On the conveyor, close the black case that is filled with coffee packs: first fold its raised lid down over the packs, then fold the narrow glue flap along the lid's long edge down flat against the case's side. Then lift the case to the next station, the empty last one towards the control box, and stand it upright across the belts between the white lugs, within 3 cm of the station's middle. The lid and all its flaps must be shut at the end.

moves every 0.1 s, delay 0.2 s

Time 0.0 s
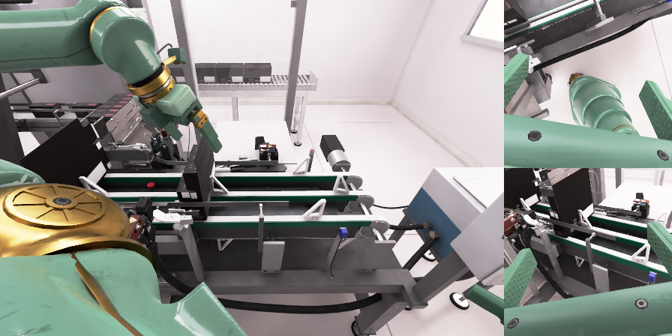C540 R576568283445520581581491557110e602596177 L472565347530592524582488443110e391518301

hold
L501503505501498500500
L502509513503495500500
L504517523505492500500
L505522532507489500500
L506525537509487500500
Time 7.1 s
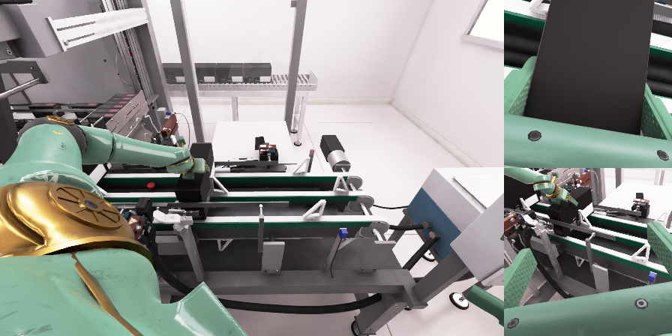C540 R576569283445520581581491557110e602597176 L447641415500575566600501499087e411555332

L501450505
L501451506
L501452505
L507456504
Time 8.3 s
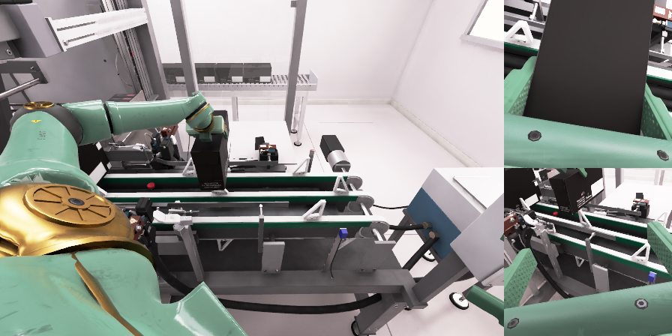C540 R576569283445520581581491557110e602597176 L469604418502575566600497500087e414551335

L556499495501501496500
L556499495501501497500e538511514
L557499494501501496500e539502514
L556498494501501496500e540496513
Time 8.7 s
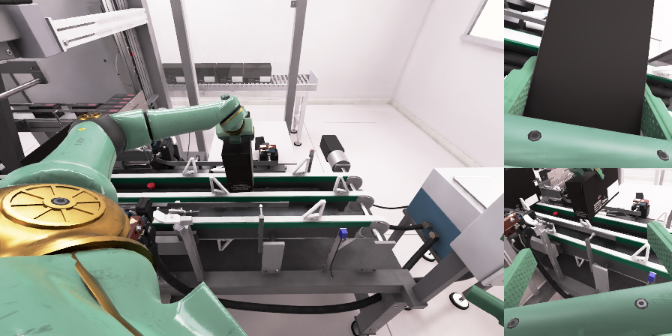C540 R576569283445520581581491557110e602597177 L493605416505575566600493500087e428560342

L555499494500501497500e543496511
L555499494500500497500e546498508
L556500494501500497500e546499504
L556500493501501497500e547495502
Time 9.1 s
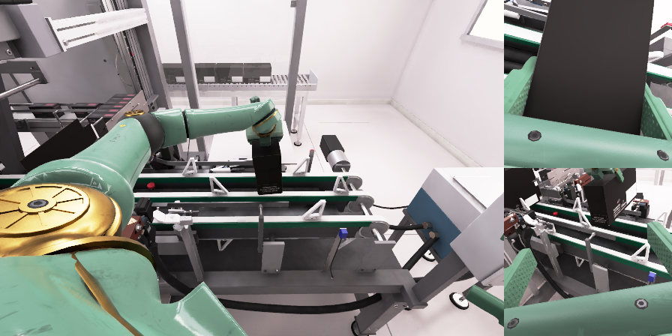C540 R576569283445520581581491557110e601597177 L516606415508575566599489500087e446560347

L555500493501501497500e549490500
L555499494501501497500e552487496
L554499494501500497500e553488491
L545498494501500497500e547489490
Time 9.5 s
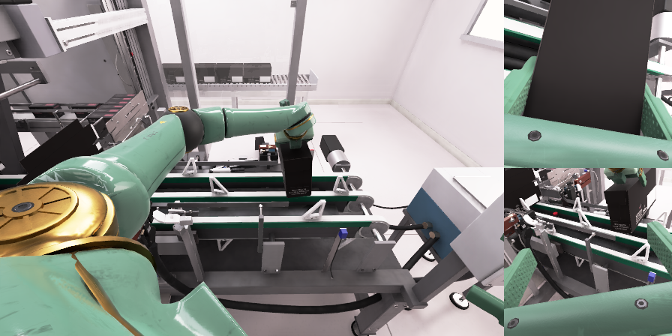C540 R576569283445520581581491557110e601597177 L540607413511574566599486500087e467558348

L534498495e536492489
L517496497e520495494
L504497498501500499500e504497498
Le498499501
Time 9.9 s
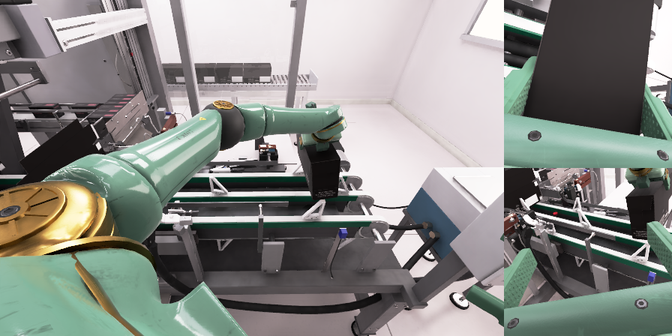C540 R576569283445520581581491557110e601597177 L559607411513574566599483500087e487554343

hold
hold
R500500498 L501496499
R500502498
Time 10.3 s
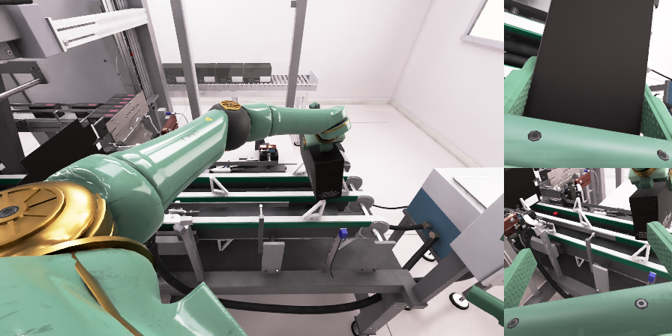C540 R576569283445520581581491557110e601597176 L561607411513574566598482500087e489554342

R499504499e503501498 Le497499502
R499506499e505503498 L499496498502500499500e496501503
R499507499e505505498 Le495502504
R500508498e503507498 L500495499e496503503
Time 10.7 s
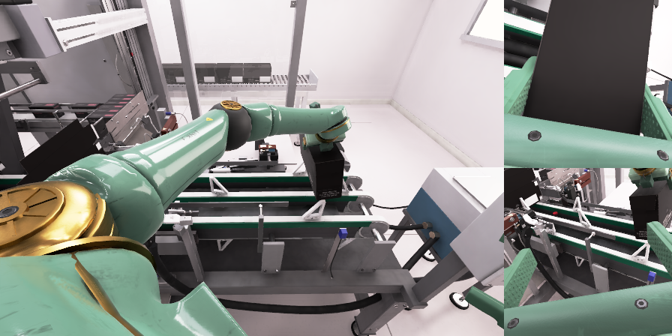C540 R576570283445520581581491557110e602596176 L561607411513574566598482500087e489553342

R499510498e503508498 Le497504503
R499512498e503510498 L499496499e497505503
R499514499e503512499 Le497505503
R500515499e503514499 Le496506504
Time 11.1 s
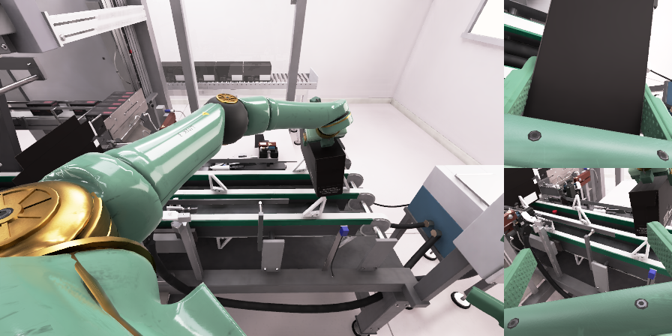C540 R576569282445520581581491557110e603595175 L560603411514573567598482500087e488551343

R500516499e503515499 L500496499e497507504
R499518498e503516499 L500495499501501499500e497508504
R499519498e503517498 Le496507504
R499520498e504519499 Le498510504
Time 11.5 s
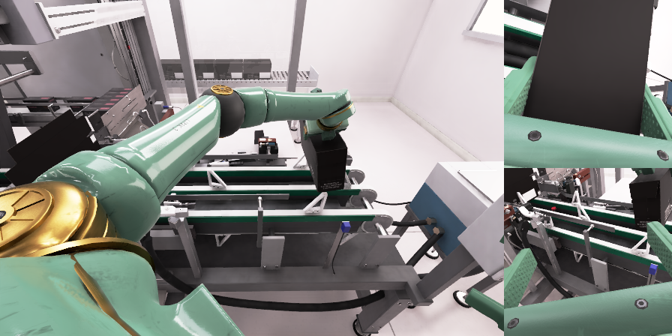C540 R575569282445520581581491557110e603594174 L559595410513573567598482500087e486546344

R499517499e500512497 L500496499e499505502
R499516499e503513498 Le499506503
R499519498e505518499 Le498511504
R500520499e507524502 Le498514504
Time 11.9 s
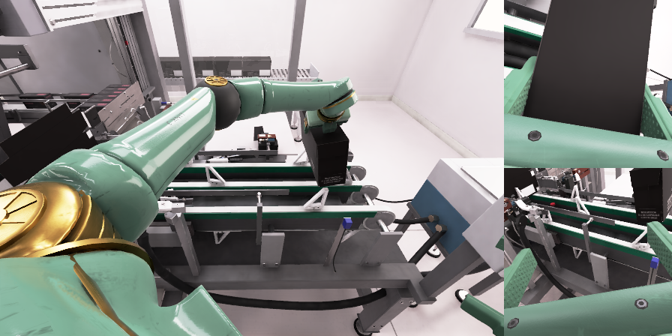C540 R574571281445520581581491557110e603594172 L559589409514573567598482499087e484543344

Re505516502
R499512498e506512500 Le499502503
Re505509499 Le499498501
R500512498e505513500 L501494499e500500501
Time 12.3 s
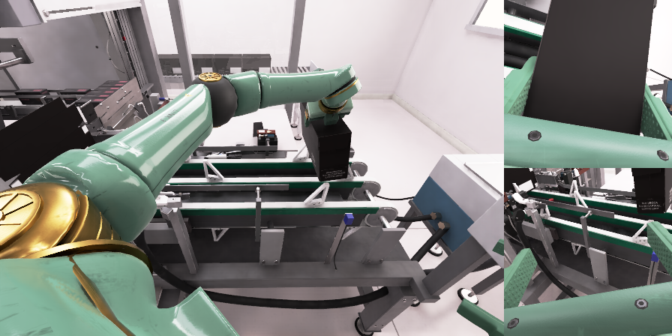C540 R573572280445520581581491558110e602594171 L558582408514573567598482499087e482541344

R500519499e505519500 Le499508503
R500520499e504520500 Le499510503
R499519499500500500500e504520500 Le499510503
R499521498e504520500 Le499510503
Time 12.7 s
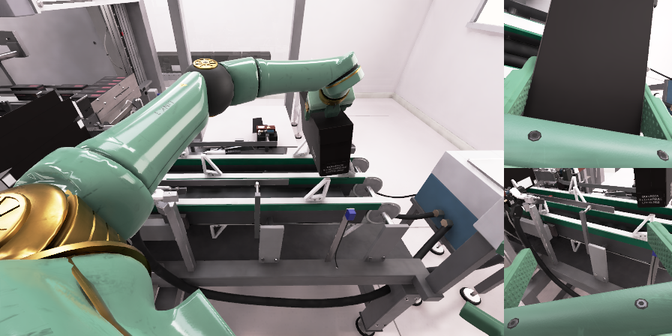C540 R573571279445520581581491557110e603593170 L557577407514573566598482499087e482537345

R499521499e504521500 Le499510502
R499521499e504521500 L500496499e500510503
R499521499e504521500 Le500511502
R499521498e504520499 Le500511502
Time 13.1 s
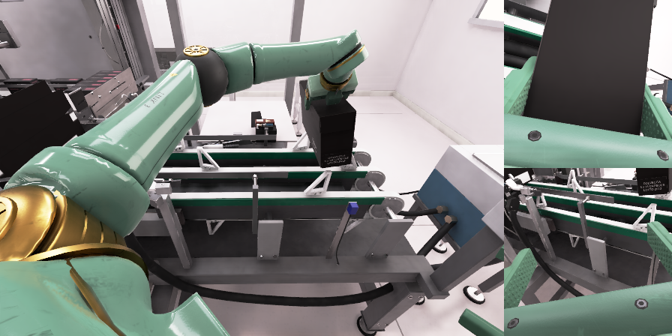C540 R571571277445520581581492557110e603593167 L555567405514573566598482499087e479532344

R500519498e504520500 Le500510502
R500519499e505520500 L500496499e501510502
R499517499e505519501 Le501511502
R499517499e505519501 Le501511502
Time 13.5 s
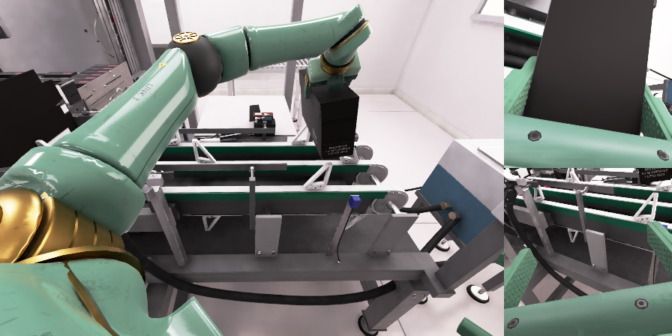C540 R568570275445520581581492557110e602591165 L553557403514574566598482500087e477526342

R499514498e505516501 L499497499e501509502
R499513498e504514500 L499497499e501507501
R499512499e503511500 Le501506501
R499511499e502510500 Le501505501
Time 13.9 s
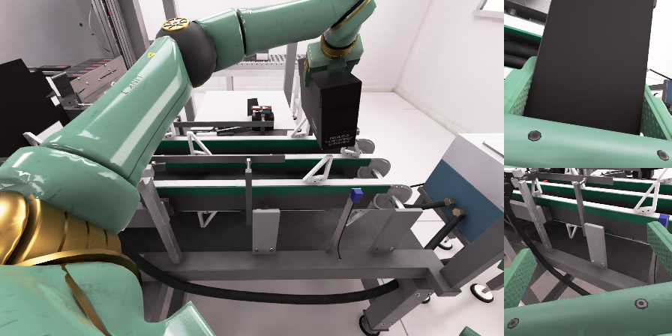C540 R566569272445520581581492557110e602590163 L550548401514574566598482500087e475522341

R499509498e502508499
R499507498e502506499
R499505499e502504500 L500497499
R499503499e501503500
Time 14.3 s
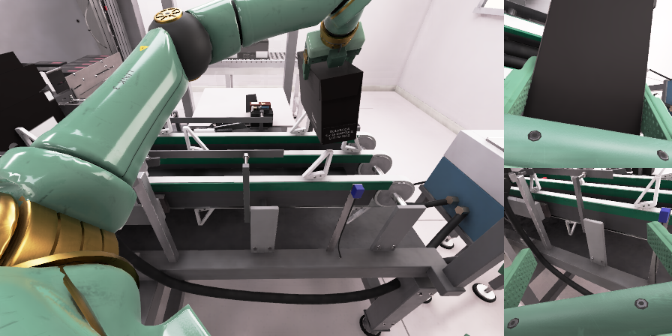C540 R564569271445520581581491557110e602589161 L549543399514573566598482500087e474519340

Re501501499
hold
hold
L505497499502500500500
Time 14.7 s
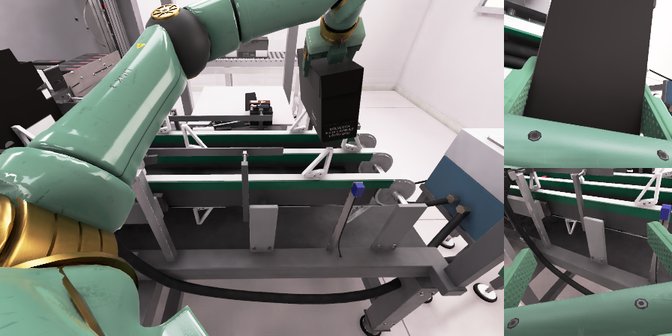C540 R564568270445520581581492557110e602588161 L548541399514573567598481500087e474518340

L511498500503499500500
L519500500
L523501499502500498500
L523502498
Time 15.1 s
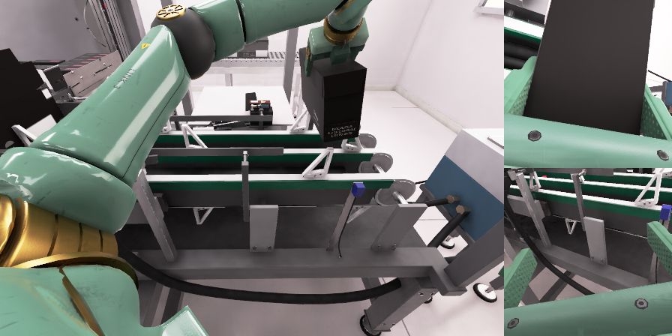C540 R564568270445520581581491557110e602588161 L551541399513572568598482500087e477518339

L519505498
L511509498
L504512498
L498514499
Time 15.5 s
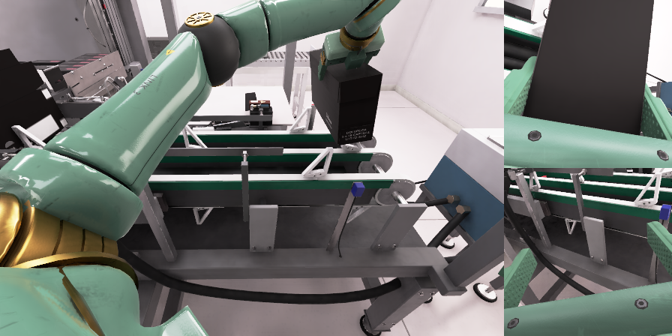C540 R564568270445520581581491557110e602588161 L560544399514572568598481500087e486520336

L496513499
L493508498500500500500
L492501498500500501500
L497499498501500505500
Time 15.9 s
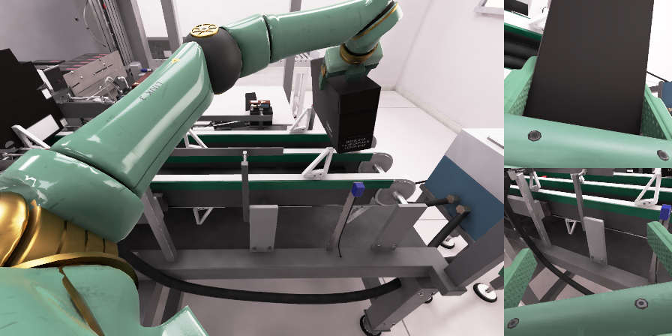C540 R564568270445520581581491557110e602588161 L561551400514571569598480500087e485524338

L504503498501501510500
L512509498500501514500
L516511499501501514500
L510507499502500510500
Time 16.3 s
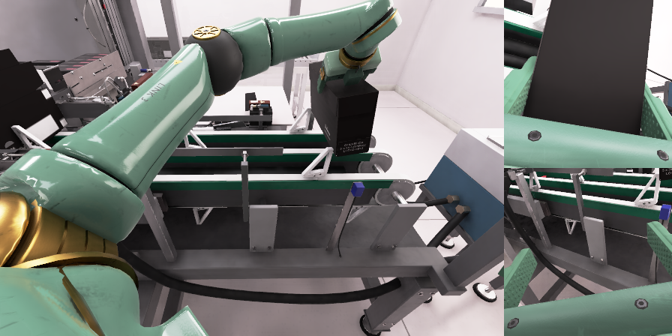C540 R564568270445520581581491557110e602588161 L560552400512572568599483500087e488524337

R499499498 L503500498
hold
hold
L501506498501501502500
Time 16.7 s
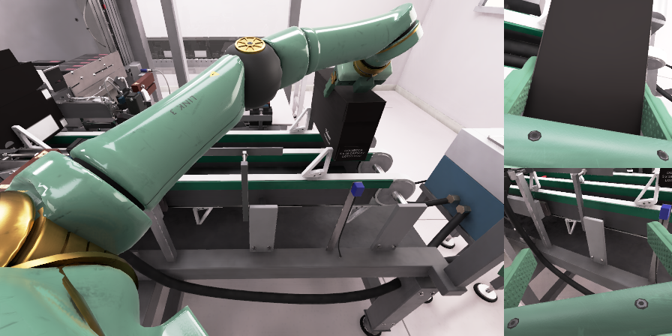C540 R564569270445520581581492558110e602588161 L565557399501573568600498500087e500526330

L503516498501501503500
L503526498501500503500
L501529499
L499529498
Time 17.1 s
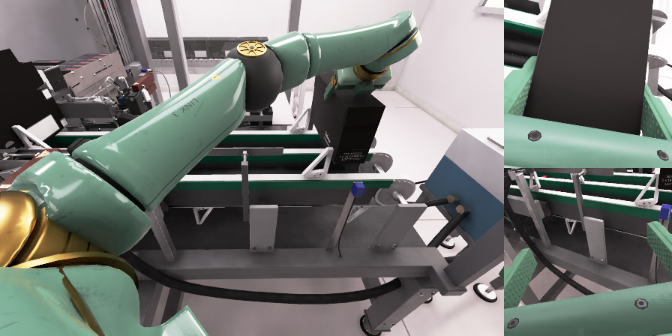C540 R564569270445520581581492557110e602588161 L566561399500573568600499500087e501529330

L499523498
L499515498
L500509497
L500502498
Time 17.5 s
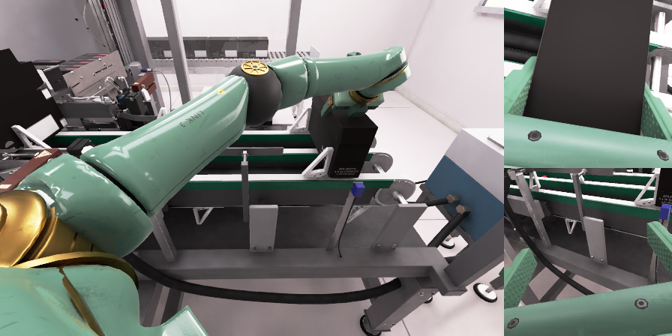C540 R564569270445520581581492557110e602588160 L566572400499573569600501500087e501535331

L499501498
hold
hold
L499503499498500500523
hold
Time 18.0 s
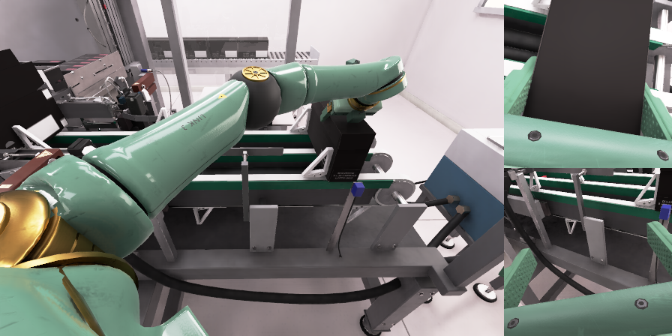C540 R564569270445520581581491557110e602588161 L567576400499572569600501500087e501536332

hold
hold
L500498498
L500491495
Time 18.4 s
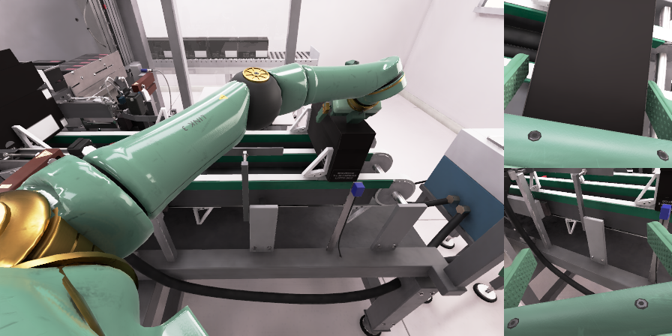C540 R564569270445520581581491557110e602588161 L566576400499573568600501500110e501536332

L500483489
L500472481
L500464475
L500459469
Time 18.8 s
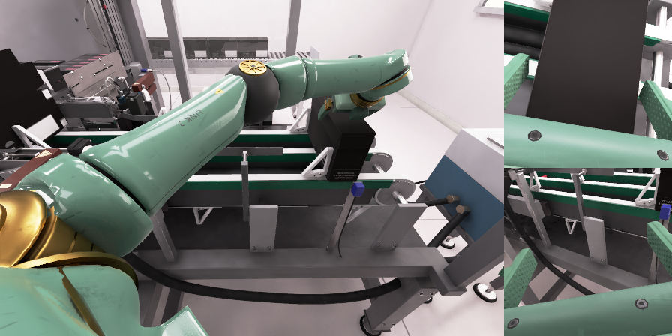C540 R564569270445520581581491558110e602588161 L567572396499573568600501500110e500534332

L500459466500500501500
L500465470
L500474477
L500486487
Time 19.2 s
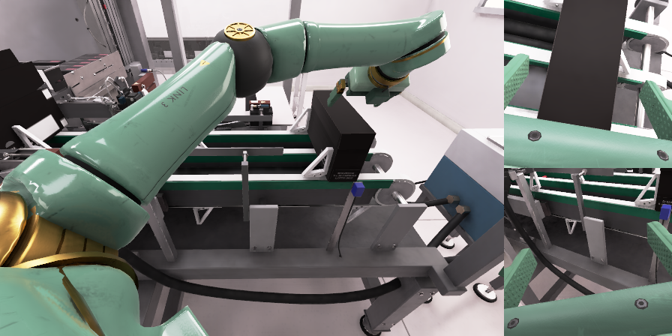C540 R564569270445520581581491558110e602588161 L567556384499573569600501500110e497523332

hold
hold
hold
hold
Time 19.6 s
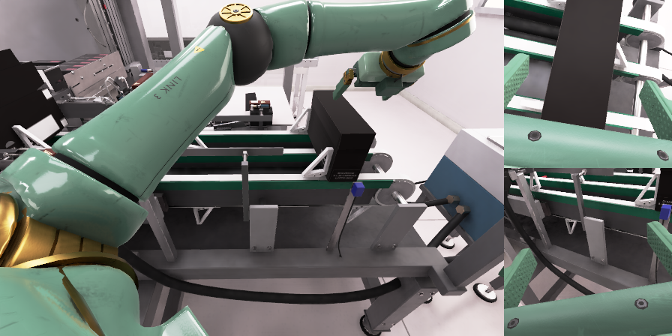C540 R564569270445520581581491557110e602588161 L567551379499573568600501500110e496518330

hold
hold
hold
hold
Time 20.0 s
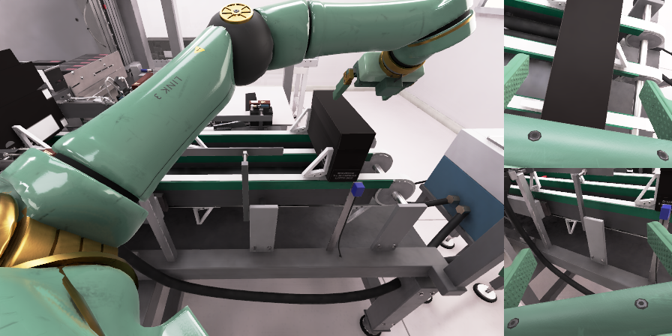C540 R564569270445520581581491557110e602588161 L567551379499573568600501500110e496518330

hold
hold
hold
hold
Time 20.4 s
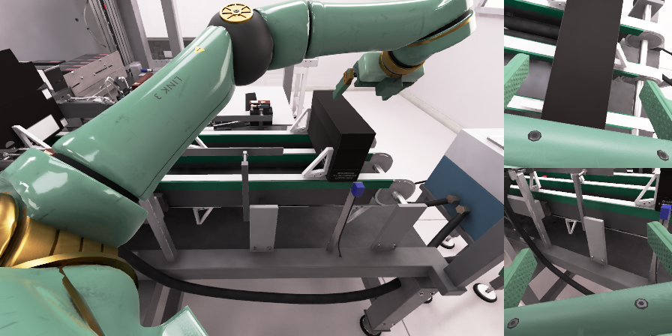C540 R564569270445520581581491557110e602588161 L567551379499573568600501500110e496518330

done
